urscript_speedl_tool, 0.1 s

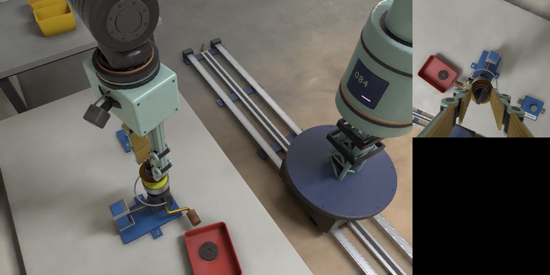R -111 563 365, 0 100 0, -71 0 70, 43. Camera 1582, 0 80 60, 100 0 0

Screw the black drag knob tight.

speedl(in_tool([0.000, 0.000, 0.000, 0.00, 0.00, -1.53]), a=5)
rq_move(193)
